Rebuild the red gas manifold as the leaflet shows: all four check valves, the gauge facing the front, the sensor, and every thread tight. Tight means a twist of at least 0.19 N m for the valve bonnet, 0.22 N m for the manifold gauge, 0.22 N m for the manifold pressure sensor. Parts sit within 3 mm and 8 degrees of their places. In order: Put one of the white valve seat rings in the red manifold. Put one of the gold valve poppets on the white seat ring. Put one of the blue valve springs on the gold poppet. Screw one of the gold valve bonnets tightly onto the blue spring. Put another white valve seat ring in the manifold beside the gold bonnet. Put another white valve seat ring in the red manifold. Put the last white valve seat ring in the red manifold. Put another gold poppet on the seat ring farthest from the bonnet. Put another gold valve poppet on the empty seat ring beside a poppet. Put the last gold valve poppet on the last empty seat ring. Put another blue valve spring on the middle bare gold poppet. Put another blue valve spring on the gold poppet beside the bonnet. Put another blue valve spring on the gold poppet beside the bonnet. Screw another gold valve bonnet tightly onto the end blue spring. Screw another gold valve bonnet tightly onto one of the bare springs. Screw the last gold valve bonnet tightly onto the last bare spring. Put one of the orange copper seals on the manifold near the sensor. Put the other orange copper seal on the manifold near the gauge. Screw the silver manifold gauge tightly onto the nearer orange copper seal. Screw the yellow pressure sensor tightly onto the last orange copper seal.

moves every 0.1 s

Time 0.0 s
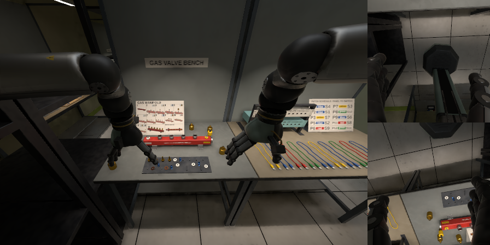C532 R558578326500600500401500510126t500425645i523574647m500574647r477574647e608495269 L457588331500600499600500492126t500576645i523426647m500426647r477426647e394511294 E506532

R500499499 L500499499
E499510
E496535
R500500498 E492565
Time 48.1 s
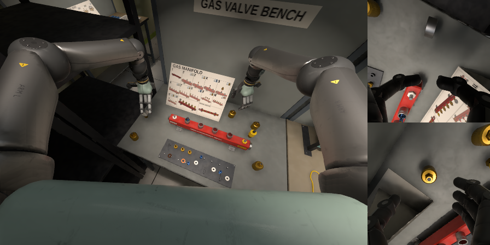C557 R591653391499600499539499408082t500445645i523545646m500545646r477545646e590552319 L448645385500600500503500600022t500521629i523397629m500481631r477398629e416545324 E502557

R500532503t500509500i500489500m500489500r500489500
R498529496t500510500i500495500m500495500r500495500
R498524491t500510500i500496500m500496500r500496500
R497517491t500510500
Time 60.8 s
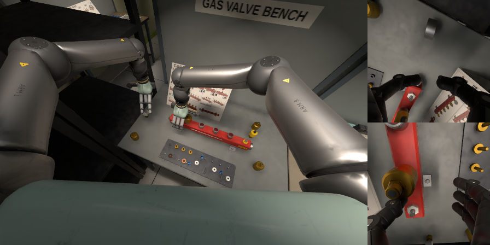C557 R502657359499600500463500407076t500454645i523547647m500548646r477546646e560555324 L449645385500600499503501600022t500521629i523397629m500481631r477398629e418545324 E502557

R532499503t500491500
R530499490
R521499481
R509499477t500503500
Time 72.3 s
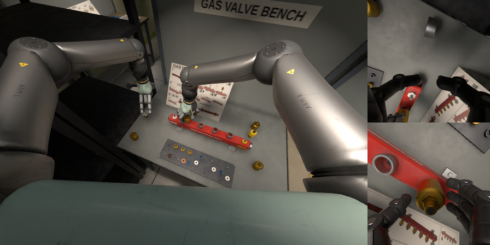C557 R510658366500600500407500464056t500462645i523536646m500537647r477536647e559546324 L449645385500600500503500600022t500521629i523397629m500481631r477398629e417545324 E502557

R500499499501444501500
R501499500500449500500e494501500
R501499499500468500500
hold
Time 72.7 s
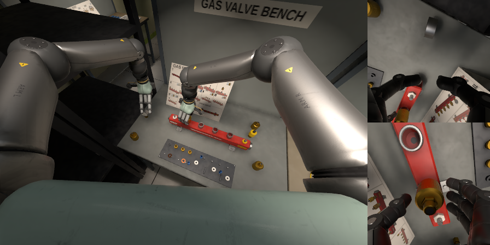C557 R510658366500600500443500418056t500462645i523536646m500536647r477536647e557544324 L449645385500600500503500600022t500521629i523397629m500481631r477398629e417545324 E502557

R501499499
R501499499500500500500
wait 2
Rt500502500i500498500m500498500r500498500
R501499499500501500500t500505500i500495500m500495500r500495500e501507501
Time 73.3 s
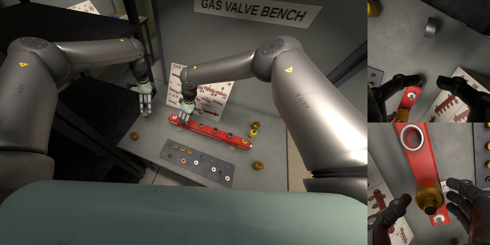C557 R510658366500600500443500418056t500463645i523535646m500536647r477536647e557544324 L449645385500600500503500600022t500521629i523397629m500481631r477398629e417545324 E502557

Rt500508500i500492500m500491500r500492500e502510501
Rt500511500i500490500m500489500r500489500
Rt500512500i500489500m500488500r500488500
Rt500505499i500499500m500497499r500499500
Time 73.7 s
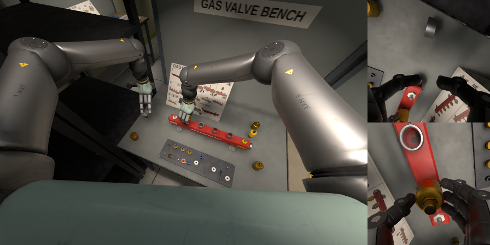C557 R510658366500600499443500418041t500471645i523525647m500529648r477525647e558546324 L448645385500600500503500600022t500521629i523397629m500481631r477398629e416545324 E502557

Rt500514495i500496498m500491497r500496498
R501499498500503500500t500523491i500493497m500486495r500493497
R501499498500519500500t500516494i500495498m500488497r500496498
R501499497500536500500t500518494i500494499m500483496r500494499
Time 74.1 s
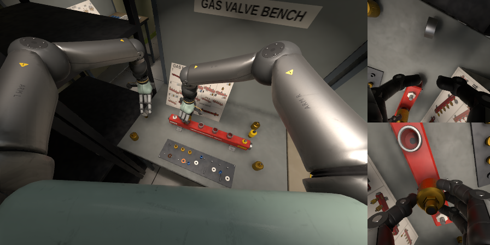C557 R511658366500600499433500426039t500474644i523521645m500531647r477521645e559547324 L449645385500600499503501600022t500521629i523397629m500481631r477398629e416545324 E502557

R501498496500544500500t500520493i500493499m500479495r500493498
R500498497500545500500t500523491i500492498m500478494r500491498
R500498498500547500500t500526490i500492498m500476494r500489497e503513501
R500498498500547499500t500527488i500495498m500476493r500488496
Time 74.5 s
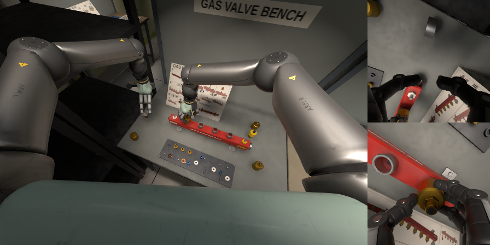C557 R511658365499600500401499484038t500475644i523516644m500530647r477520645e562552324 L448645385500600500503500600022t500521629i523397629m500481631r477398629e416545324 E502557

R500498498500546499500t500528488i500494498m500475493r500488496e499510500
R500498499500545500500i500497499m500474493r500487496
R500498500500538500500i500499500r500484495
R501498501500528500500i500503501
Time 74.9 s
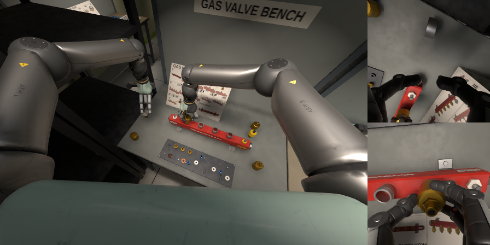C557 R510659365499600500410500544037t500475644i523510642m500530647r477524646e564557324 L448645385500600500503500600022t500521629i523397629m500481631r477398629e417545325 E502557

R501498501500516499500i500505502r500481493
hold
R501498501501503500500
Ri500501500r500483494
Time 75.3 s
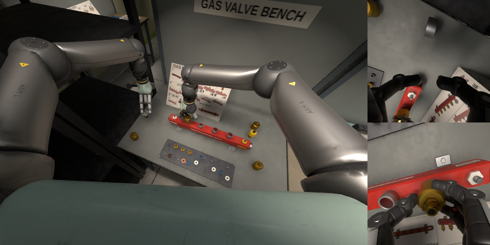C557 R510659364500600500417500555037t500475644i523514644m500530647r477522646e565558324 L449645385500600500503500600022t500521629i523397629m500481631r477398629e417545325 E502557

hold
R501498501500505500500
R501498501500521500500e496501501
R501498501500536499500e495499500
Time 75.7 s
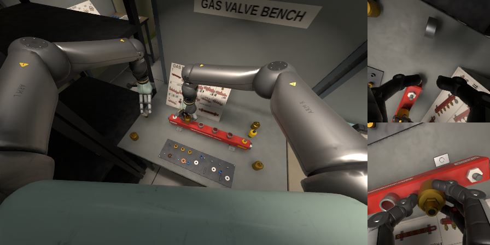C557 R510658364499600500425500566037t500476644i523514644m500530647r477522646e565558324 L448645385500600500503500600022t500521629i523397629m500481631r477398629e417545325 E502557

R501498501500536499500
R502498500500528500500e497502501
R501497499500516500500i500497499m500474492r500486495
hold
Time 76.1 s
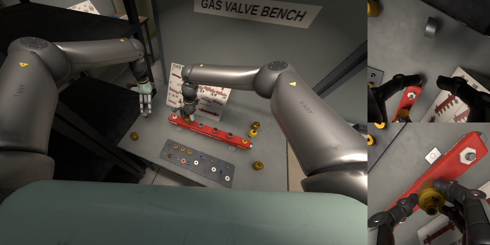C557 R510659364500600500455500589037t500475644i523514644m500530647r477520645e564558324 L448645385500600500503500600022t500521629i523397629m500481631r477398629e416545324 E502557

hold
Rt500521493i500499500m500480495r500489497 Lt500502501m500498500
R501497500500502500500t500507498m500493499r500496499 Lt500505501m500495500
Rt500499500i500501500m500501500r500501500 Lt500505500
